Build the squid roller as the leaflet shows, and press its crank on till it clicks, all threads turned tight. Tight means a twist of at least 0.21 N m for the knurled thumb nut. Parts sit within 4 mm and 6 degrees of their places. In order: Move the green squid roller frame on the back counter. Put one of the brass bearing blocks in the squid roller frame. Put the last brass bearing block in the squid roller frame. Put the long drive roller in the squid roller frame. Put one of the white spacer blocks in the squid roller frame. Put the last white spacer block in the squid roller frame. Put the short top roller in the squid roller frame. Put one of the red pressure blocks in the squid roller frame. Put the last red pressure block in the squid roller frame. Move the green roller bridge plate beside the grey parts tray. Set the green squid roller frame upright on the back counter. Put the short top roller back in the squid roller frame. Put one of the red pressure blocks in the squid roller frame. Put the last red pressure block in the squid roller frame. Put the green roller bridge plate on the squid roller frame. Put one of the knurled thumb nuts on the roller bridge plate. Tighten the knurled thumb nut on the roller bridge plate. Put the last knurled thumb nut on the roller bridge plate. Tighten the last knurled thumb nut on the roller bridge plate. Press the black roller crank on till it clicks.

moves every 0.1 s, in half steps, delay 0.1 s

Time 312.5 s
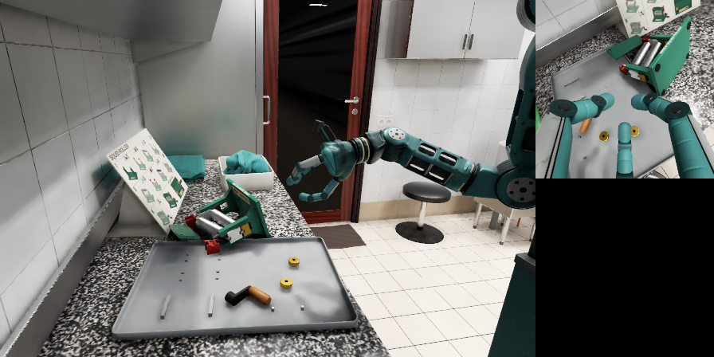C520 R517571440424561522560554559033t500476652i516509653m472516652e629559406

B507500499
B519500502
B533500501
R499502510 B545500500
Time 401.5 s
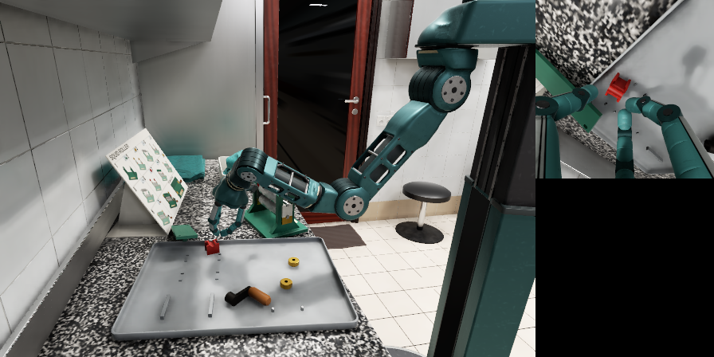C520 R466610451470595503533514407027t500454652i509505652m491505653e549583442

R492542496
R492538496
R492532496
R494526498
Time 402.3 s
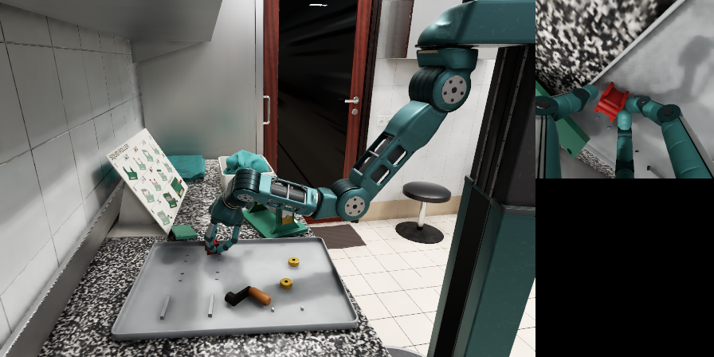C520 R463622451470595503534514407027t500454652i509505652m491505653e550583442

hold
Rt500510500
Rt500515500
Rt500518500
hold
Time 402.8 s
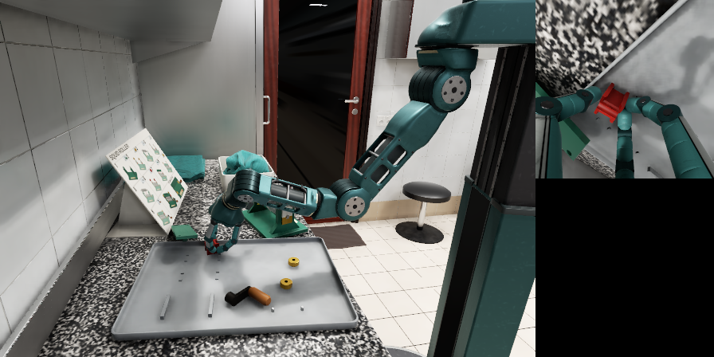C520 R463623451470595503534514407024t500459653i509505652m491505653e550583442

Rt500515498m500500499
Rt500518495
Rt500521493m501499498
Rt500523490i498499499m502499498
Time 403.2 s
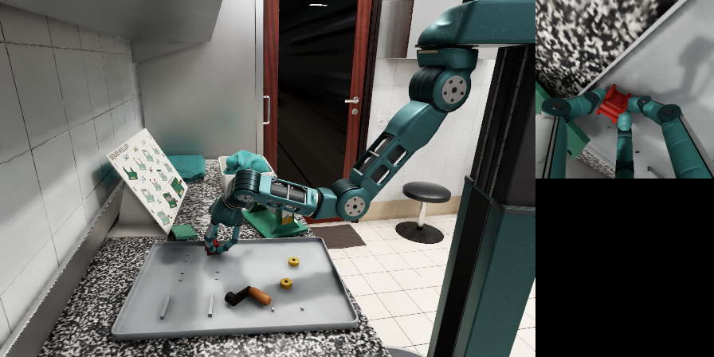C520 R463622451470595503534514407021t500466654i510506653m490506653e550583442

Rt500524488i497498498m504498498
Ri496498498m505497498
hold
hold
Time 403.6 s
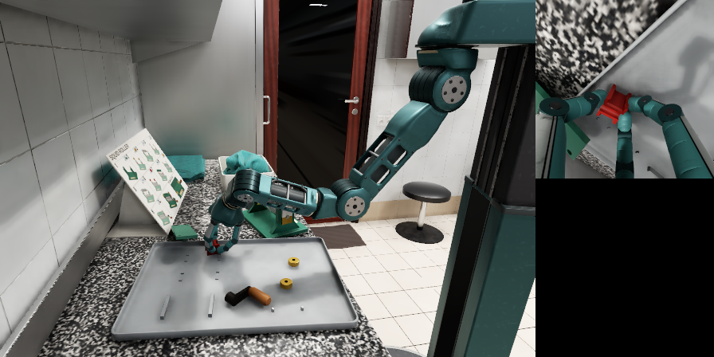C520 R463622451470595503534514407021t500467653i510506653m489506652e550583442

R502484500
R506466498498500500500
R508456492498500502500
R509458489496502506500
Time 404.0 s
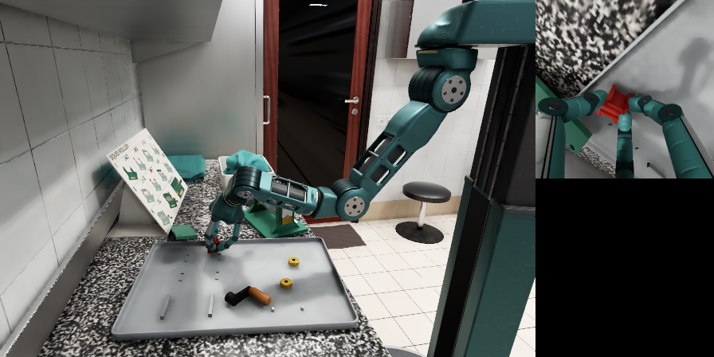C520 R463619451470595502534513407021t500467652i510506653m489506653e550583442

R509466487492504508500
R507476484489506511500
R499482480485510515500
R491488478483512519500
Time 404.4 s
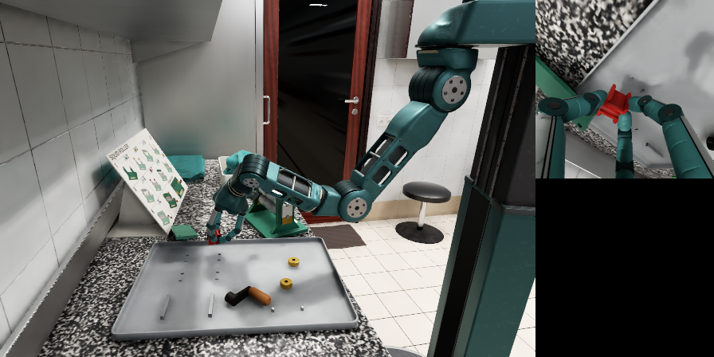C520 R465612448464593498531510405021t500467652i510506653m489506653e552584442

R487494477479512521500
R485496477477512523500
R483494479475514523500
R483492479475514521500
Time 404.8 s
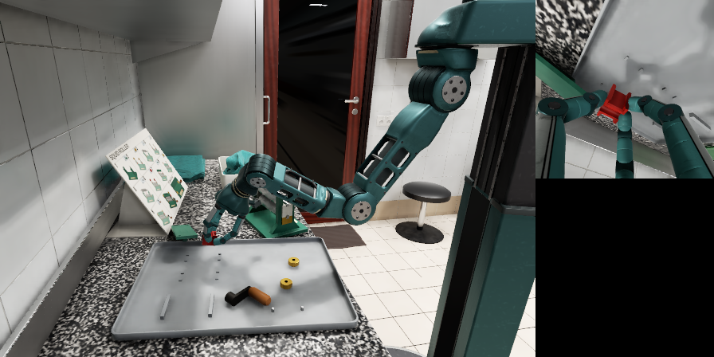C520 R462610442450586489521499402021t500467652i510506653m489506653e555587442

R485492479475514521500
R485490481473516521500
R487490481473516521500
R489488485473514519500
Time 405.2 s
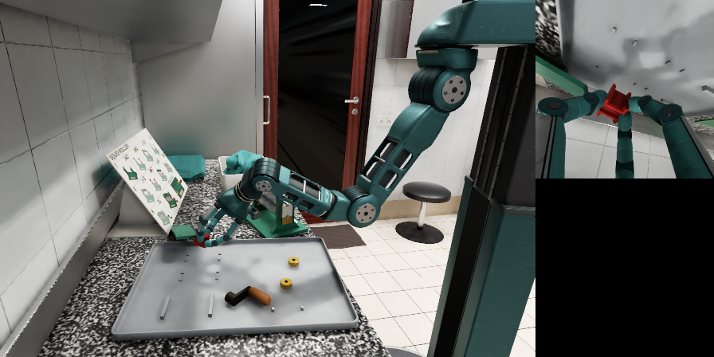C520 R458608438435573480511483402021t500467652i510506653m489506653e558588442

R491486484473514519500
R491486486473516519500
R491486488471516518500
R493484490471514518500
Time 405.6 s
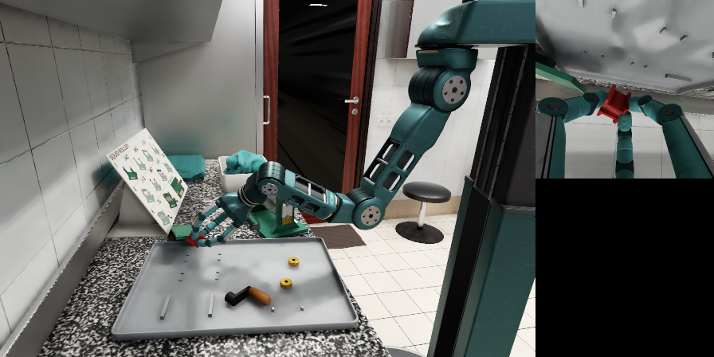C520 R455605434422558475504464407021t500467652i510506653m489506653e561590443

R496484492471514518500
R496484492471516516500
R496482494471516514500
R498484496471514514500
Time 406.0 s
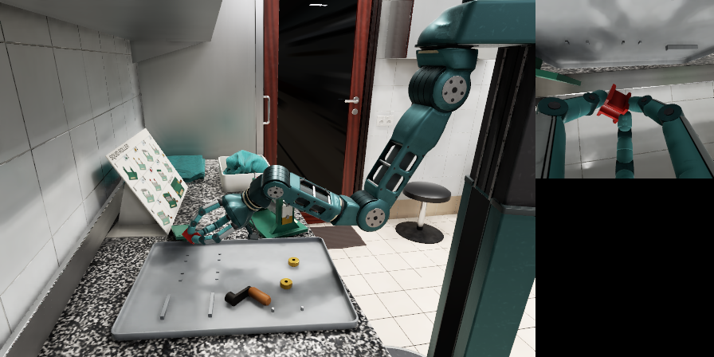C520 R453602432413541473499445417021t500467652i510506653m489506653e564592444

R500484498471516516500
R502484500471516514500
R502484500471514512500
R502484502469514514500
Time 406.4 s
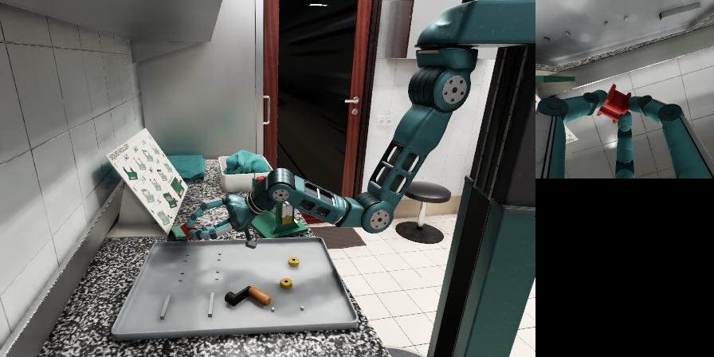C520 R453598432406526477497427431021t500467652i510506653m489506653e567593444

R504486504469516512500
R506488506468516510500
R506488506468516510500
R506488508469514512500
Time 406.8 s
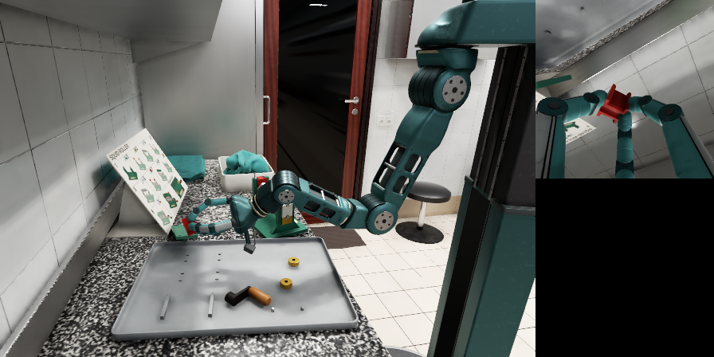C520 R454594432402513483497413451021t500467652i510506653m489506653e571595445

R508490508468514510500
R509492510468516508500
R509492510468516510500
R511494509468514508500
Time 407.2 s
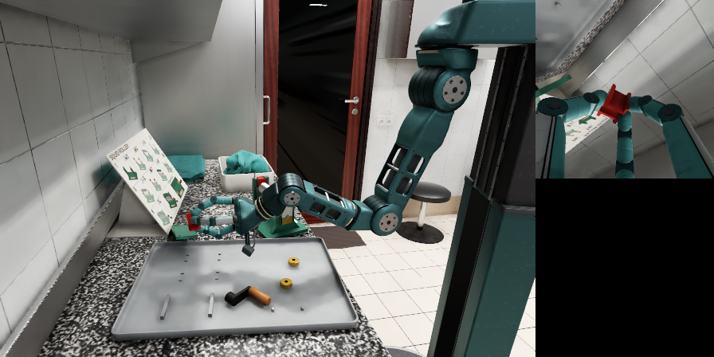C520 R455592434400503493499404473021t500467652i510506653m489506653e574596445

R513494511466514508500
R513496513466514508500
R513498513468514506500
R513500511468514506500
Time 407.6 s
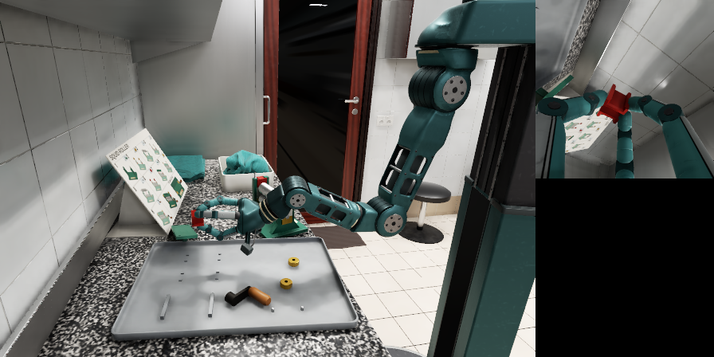C520 R458591437400496504504400498021t500467652i510506653m489506653e577597446

R513500511466514506500
R515504511466514504500
R515504513466514504500
R515504511466514504500
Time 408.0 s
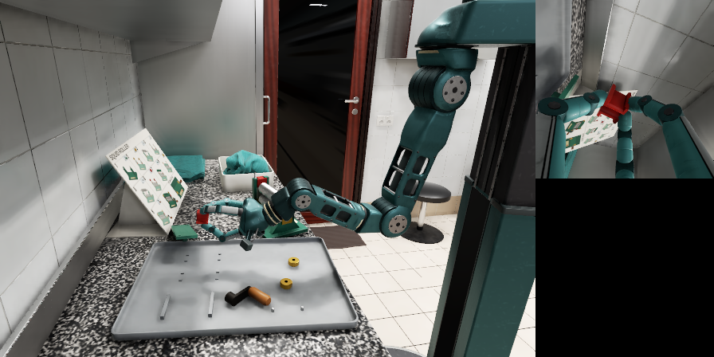C520 R460591440401496516508403522021t500467652i510506653m489506653e580598446

R517506511466514502500
R516510509466514502500
R516510509468514502500
R516510509468512502500
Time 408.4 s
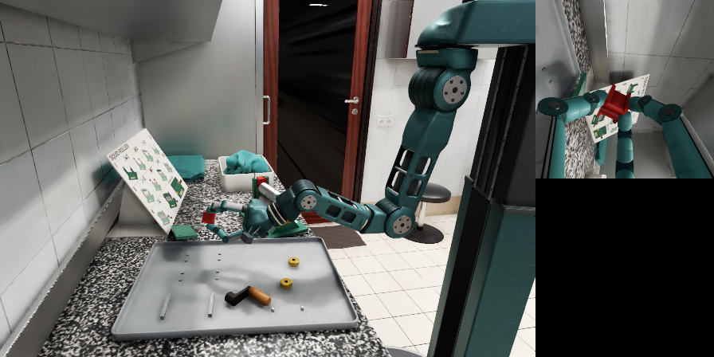C520 R464593443404499528514412545021t500467652i510506653m489506653e583598447

R516512509466512502500
R518514507466514502500
R518514505466514500500
R518516505466512500500
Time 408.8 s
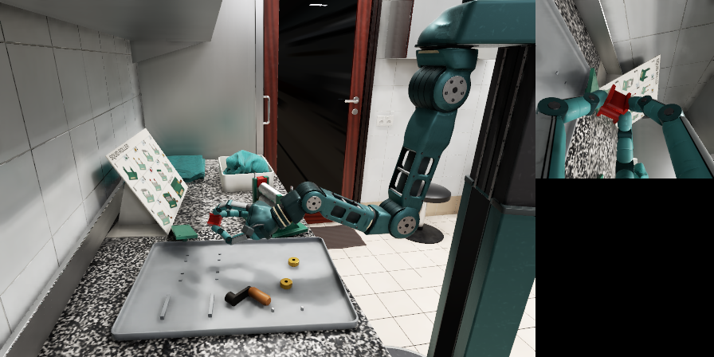C520 R468596445407507537520426564021t500467652i510506653m489506653e587599447

R518516505466512500500
R518516503466512500500
R520518499466512498500
R520518499466512498500
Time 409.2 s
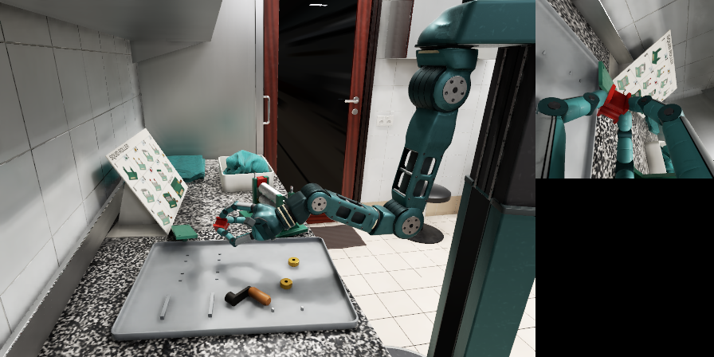C520 R472600446411518542526445579021t500467652i510506653m489506653e590600448

R520516497464510498500
R520518497464510498500
R520520495466512498500
R518518495470510498500
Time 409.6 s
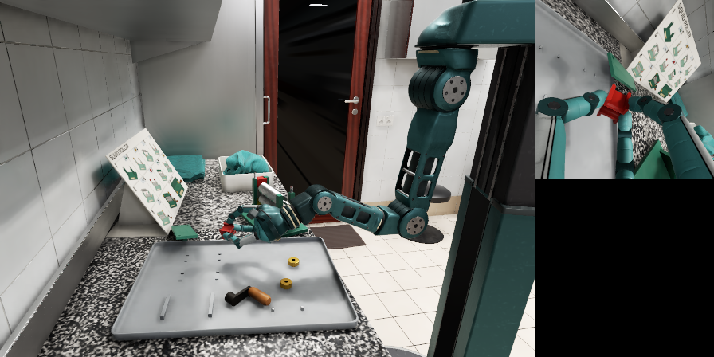C520 R476605445415531543532467589021t500467652i510506653m489506653e593600449

R512508495480506497500
hold
hold
hold
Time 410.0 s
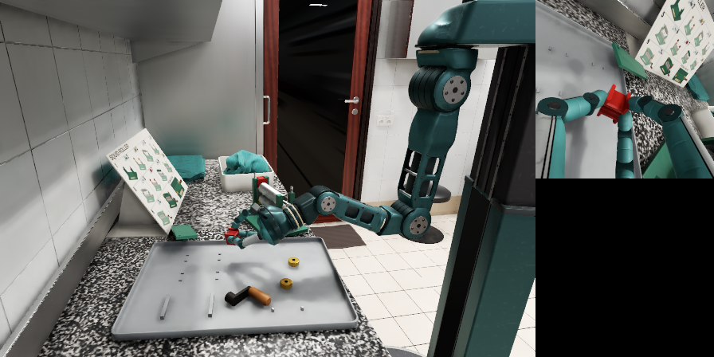C520 R479607445418539542537480591021t500467652i510506653m489506653e595600449

R500500500
hold
hold
R500500502
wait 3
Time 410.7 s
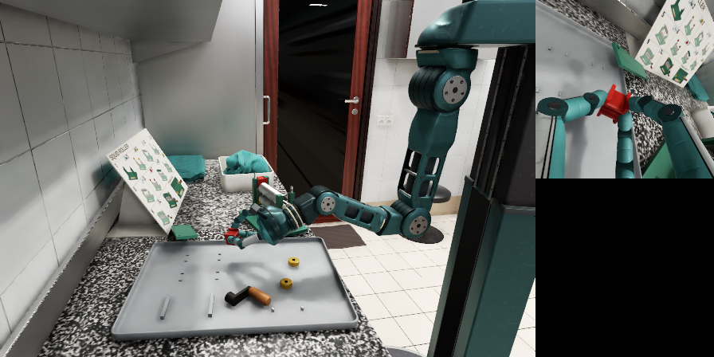C520 R479607445418539542537480591021t500467652i510506653m489506653e595600449

R510506495486504499500
R518514491472508497500
R519516489468510496500
R515512489472508497500
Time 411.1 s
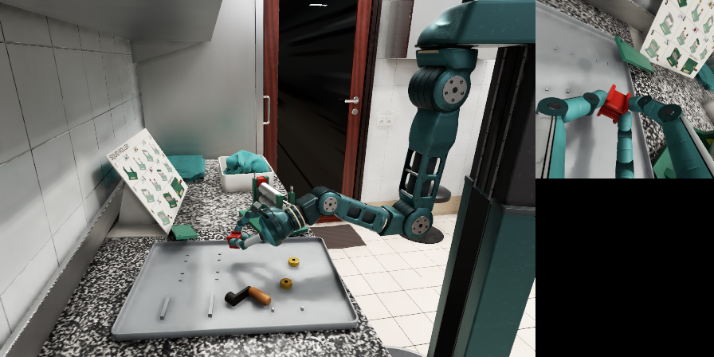C520 R481610444420545539540491591021t500467652i510506653m489506653e596600449

R513510489478506497500
R512508493482504497500
R506504496490502499500
hold
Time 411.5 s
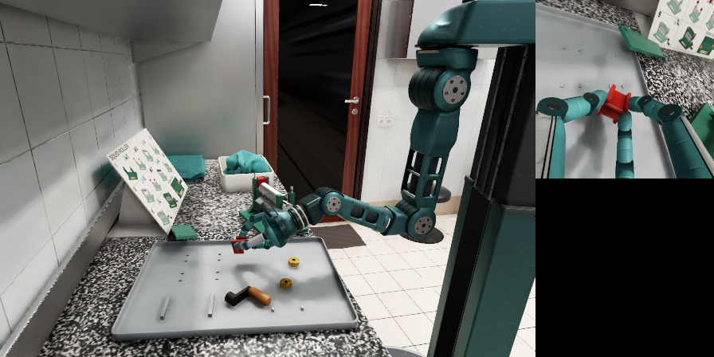C520 R484612442423553535544505590021t500467652i510506653m489506653e598600450

hold
R500498500
R500500500
R502514502502504502500
R502528502506506504500
R502530500506506504500
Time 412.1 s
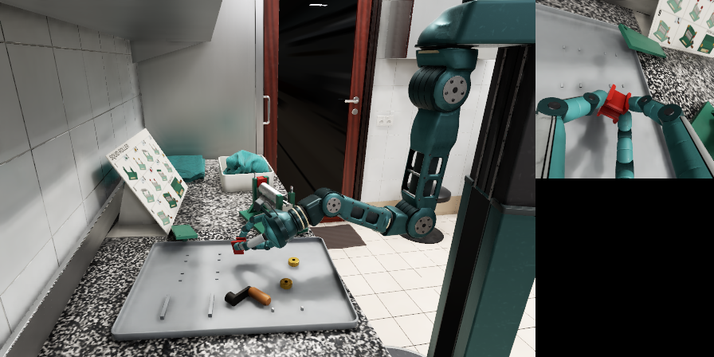C520 R484613442423553536545505589021t500467652i510506653m489506653e599600450

R502526500504504502500
R502522500
R502516500
R502508500
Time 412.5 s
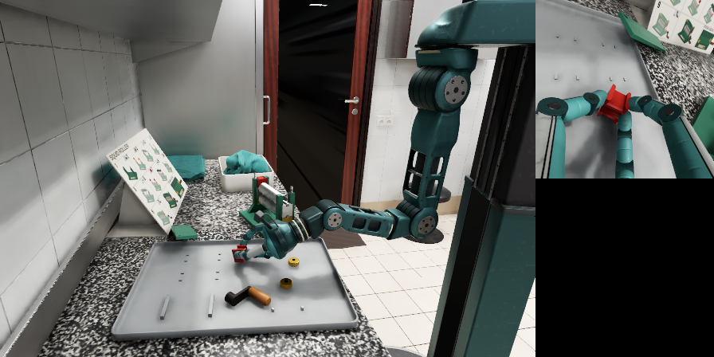C520 R484619442423550540547502588021t500467652i510506653m489506653e600600450

hold
hold
hold
Rt500488500i503502499m497502499
Rt500481499i505503498m496502498
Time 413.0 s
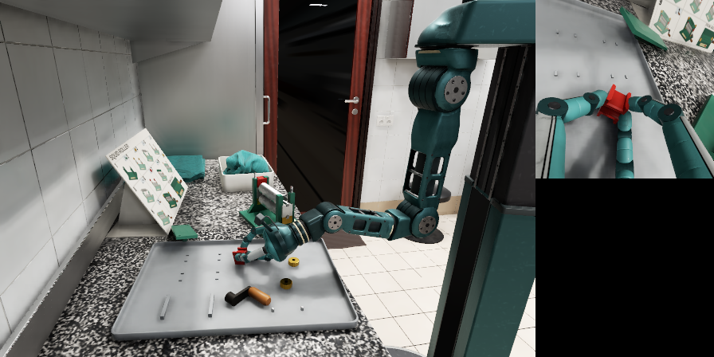C520 R484621442423550540547502588021t500467652i510506653m489506653e601600450

Rt500476498i507504498m494503498
Rt500489500i503502499m497502500
Rt500504501i499500501m500500501
Rt500511502i497498501m502499501
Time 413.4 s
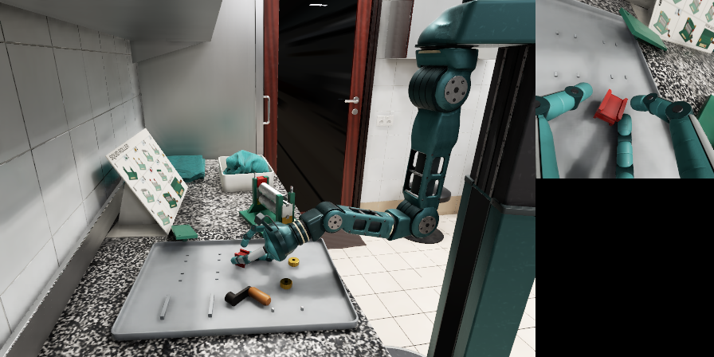C520 R484620442423550540547502588043t500446650i516509651m485509651e601600450

Rt500509501i497498501m503498501
hold
hold
R496486502498502496500
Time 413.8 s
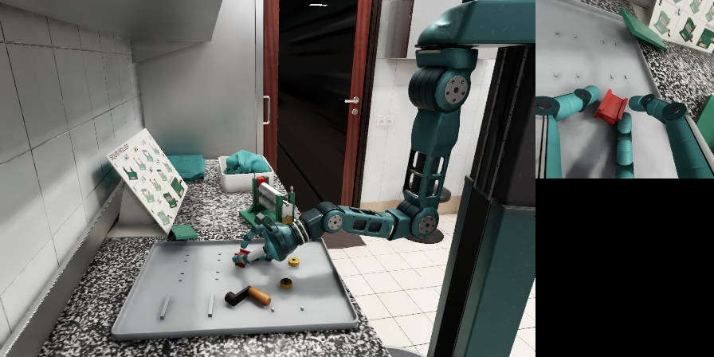C520 R484620442423550540547502588032t500457652i513507652m487507653e601600450

R494472504496502492500
R490468505491502486500
R488474505487502479500
R488480505482502471500
